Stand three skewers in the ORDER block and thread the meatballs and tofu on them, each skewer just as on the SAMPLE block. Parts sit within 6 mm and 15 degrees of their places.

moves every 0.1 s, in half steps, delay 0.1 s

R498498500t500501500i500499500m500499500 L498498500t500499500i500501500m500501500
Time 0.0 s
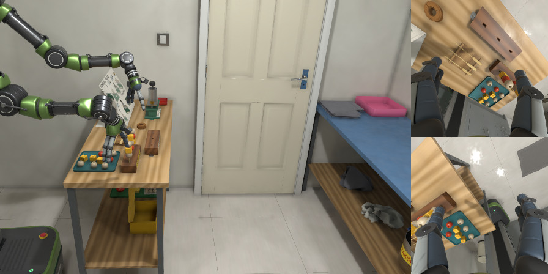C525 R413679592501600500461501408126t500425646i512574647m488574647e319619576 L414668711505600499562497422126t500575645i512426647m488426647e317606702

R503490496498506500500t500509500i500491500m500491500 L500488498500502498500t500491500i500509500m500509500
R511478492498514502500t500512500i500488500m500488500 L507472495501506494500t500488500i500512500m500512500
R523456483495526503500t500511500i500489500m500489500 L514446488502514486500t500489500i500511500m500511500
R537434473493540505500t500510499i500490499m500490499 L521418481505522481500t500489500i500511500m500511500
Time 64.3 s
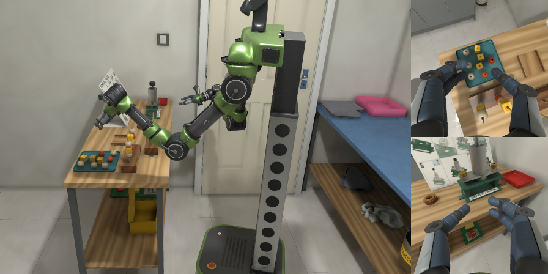C525 R470695803412534532534500594032t500474646i512524647m488524647e551693721 L386670642447582520535500594040t500529645i512472646m488472646e478675602

L484576510496478487500t500491498i500507499m500507499
L480596511496472485500t500482494i500515496m500515496
L477608515495470483500t500496500i500503500m500503500
L475614514497468481500t500506502i500496501m500496501
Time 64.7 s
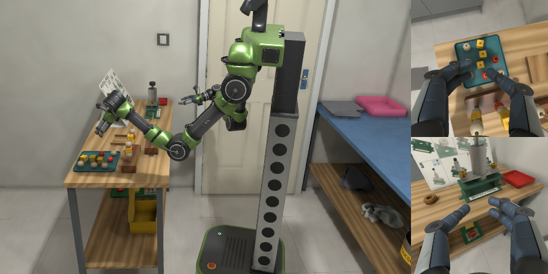C525 R470695803412534532534500594032t500474646i512524647m488524647e551693721 L383684644452587511521500598014t500515641i512483644m488483644e480677604

L475616514497466481500
L478608513499468482500
L480594511499472484500t500503501
L485572508500480488500
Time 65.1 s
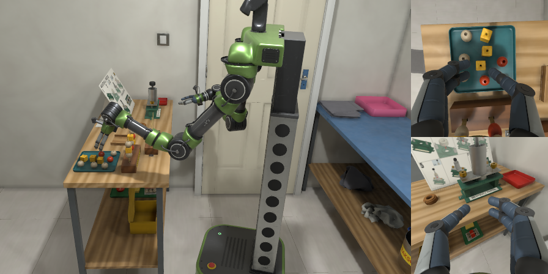C525 R470695803412534532534500594032t500474646i512524647m488524647e551693721 L379703646461592501503500600033t500526645i512475646m488475646e480677607

L491550507499486492500
L495528503
L500512500
hold
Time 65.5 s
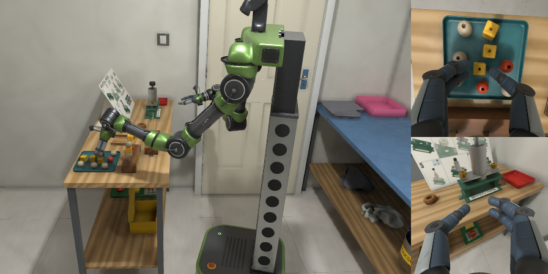C525 R470695803412534532534500594032t500474646i512524647m488524647e551693721 L378709647464593498497501600034t500526646i512475646m488475646e480676608

hold
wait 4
L502508498502498500500
L502520498502496500500
L502532498
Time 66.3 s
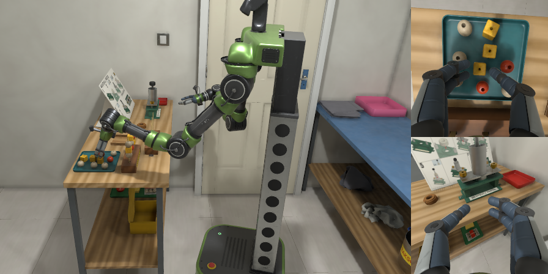C525 R470695803412534532534500594032t500474646i512524647m488524647e551693721 L378710647464593499497500600034t500526646i512475646m488475646e480676608

L502536498
L502534500
L502528498
L502516498
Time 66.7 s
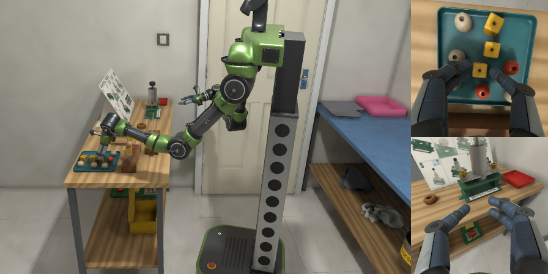C525 R470695803412534532534500594032t500474646i512524647m488524647e551693721 L378716647464593499495500600034t500526646i512475646m488475646e481677607

L502508498
hold
hold
hold
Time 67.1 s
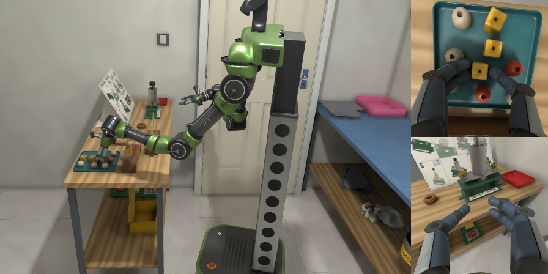C525 R470695803412534532534500594032t500474646i512524647m488524647e551693721 L378718647464593499495500600034t500526646i512475646m488475646e481677607

Lt500496500i500503500m500503500
Lt500495500i500504500m500504500
Lt500495500
Lt500495500i500504500m500504500
Lt500495500i500504500m500504500
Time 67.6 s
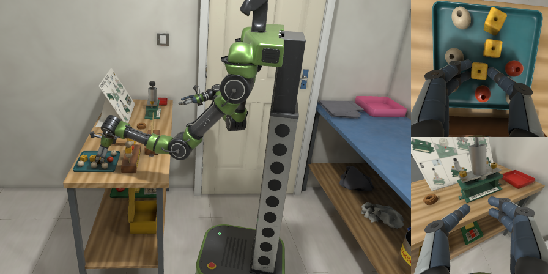C525 R470695803412534532534500594032t500474646i512524647m488524647e551693721 L378718647464593499495500600026t500521646i512478646m488478646e481677607

Lt500500499i500499500m500501500
Lt500497499i500501500m500501500
hold
Li500502499m500502499
hold
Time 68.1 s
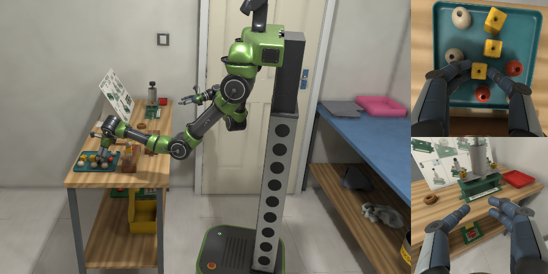C525 R470695803412534532534500594032t500474646i512524647m488524647e551693721 L378718647464593499495500600024t500520645i512479647m488479647e481677607

hold
L502482498i500502500
L504462501
L510434512
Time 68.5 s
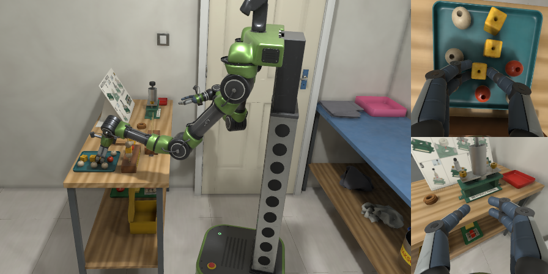C525 R470695803412534532534500594032t500474646i512524647m488524647e551693721 L378717647464593499495500600024t500520645i512479646m488479646e481677607

L520416527
L534410554
L547412576
L555416590
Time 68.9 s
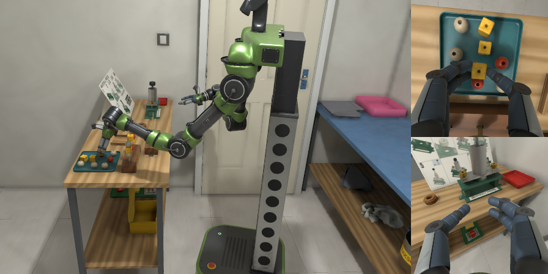C525 R470695803412534532534500594032t500474646i512524647m488524647e551693721 L381704653464593499495500600023t500520645i512479647m488479646e481676611

L558418596500498500500
L560418596
L560420596
L562420597
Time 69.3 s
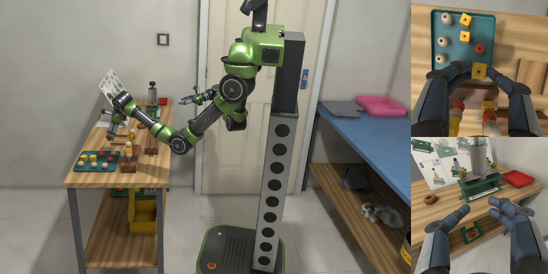C525 R470696803412534532534500594032t500474646i512524647m488524647e551693721 L389692667464593498495500600023t500520645i512479647m488479646e482675617

L561422599
L563428601
L565436603
L568448608
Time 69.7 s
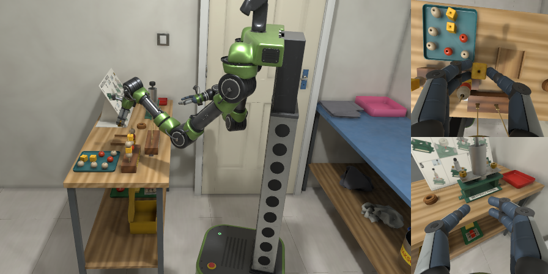C525 R470695803412534532534500594032t500474646i512524647m488524647e551693721 L401678685464593498495500600023t500520645i512479647m488479646e483671629

L569460612
L571472614
L571482614502498500500
L568490608
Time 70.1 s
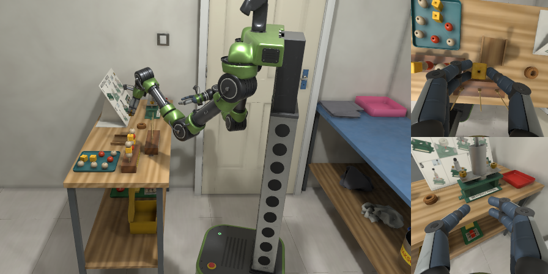C525 R470695803412534532534500594032t500474646i512524647m488524647e551693721 L412672704464593498494500600023t500520645i512479647m488479646e487667639

L562496597
L549496576
L536498554
L522498530
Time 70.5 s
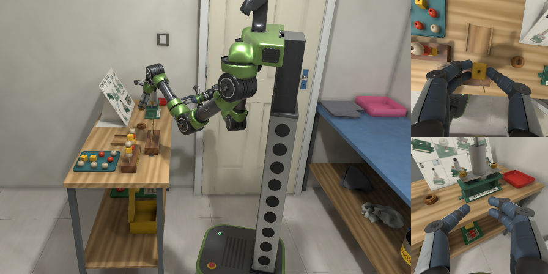C525 R470696803412534532534500594032t500474646i512524647m488524647e551693721 L421672719464593498494500600023t500520645i512479647m488479646e491664647

hold
hold
hold
hold
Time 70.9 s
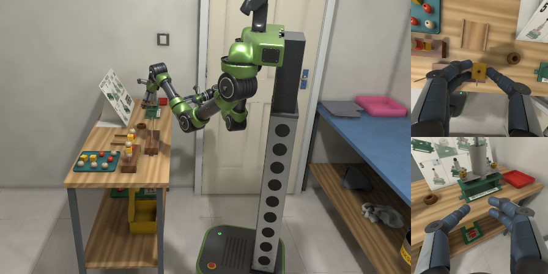C525 R470695803412534532534500594032t500474646i512524647m488524647e551693721 L423672722464593498494499600023t500520645i512479647m488479646e491664648

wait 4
L501498496
hold
hold
L520498499
L540498500
L561502501
L567506500
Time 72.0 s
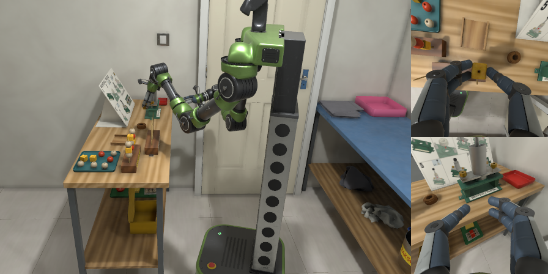C525 R470696803412534532534500594032t500474646i512524647m488524647e551693721 L426672722464593499494499600023t500520645i512479647m488479646e494666647

L553516500
L531524499
L512530498498500500500
L503534496
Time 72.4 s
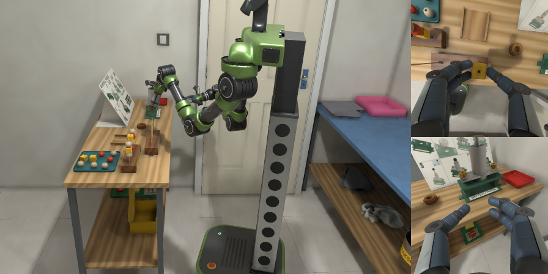C525 R470695803412534532534500594032t500474646i512524647m488524647e551693721 L434675723464593498494499600023t500520645i512479647m488479646e498669646

L500542498
L503556496
L503568496
L502576498
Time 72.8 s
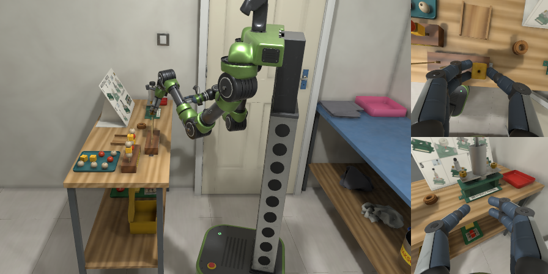C525 R470696803412534532534500594032t500474646i512524647m488524647e551693721 L434682723464593498494500600023t500520645i512479647m488479646e500672644

L500582498
L500584498
L501574496
L503558496
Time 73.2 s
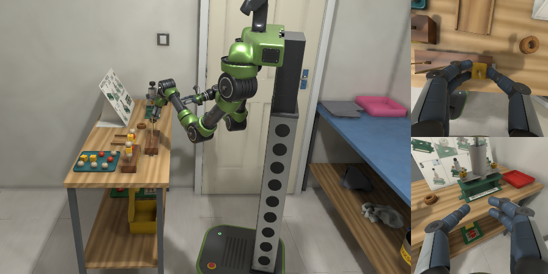C525 R470695803412534532534500594032t500474646i512524647m488524647e551693721 L434696723464593498494500600023t500520645i512479647m488479646e502676640

L502536498
L502518498
hold
hold
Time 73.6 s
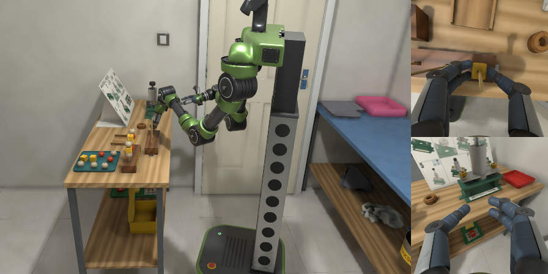C525 R470695803412534532534500594032t500474646i512524647m488524647e551693721 L434702723464593498494500600023t500520645i512479647m488479646e503677639

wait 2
Lt500499500i500501500m500501500
Lt500501500i500499500m500499500
Lt500502500i500498500m500498500
Lt500504500i500496500m500496500
Lt500505500i500495500m500495500
Lt500507500i500495500m500495500
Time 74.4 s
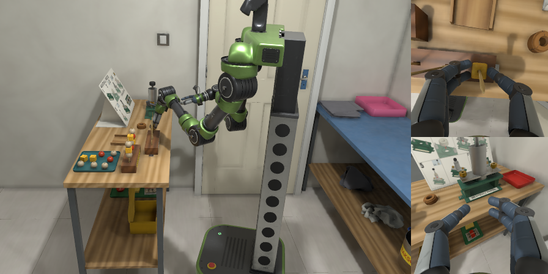C525 R470695803412534532534500594032t500474646i512524647m488524647e551693721 L434702723464593498494500600030t500523646i512476647m488476646e503677639

Li500496500
hold
Lm500499500
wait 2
L500480498t500497499i500502499m500501500
